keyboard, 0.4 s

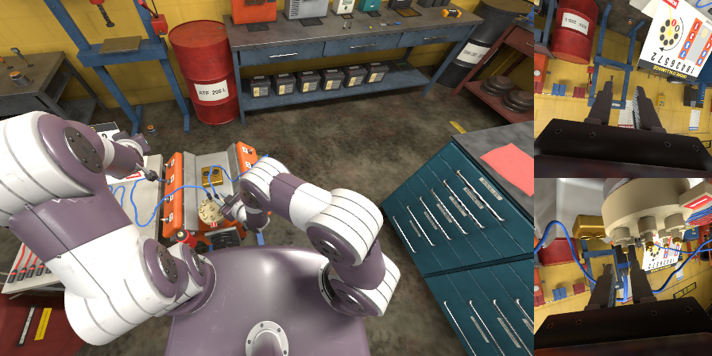R -186 714 363, -70 41 58, -64 -1 -77, 25. L -425 470 437, -46 50 73, -85 0 -53, 32. Base. Head 0 57. Camera 1747, 0 84 54, 100 0 0

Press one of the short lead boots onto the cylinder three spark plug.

R> d48 r36 s36 e1 z5
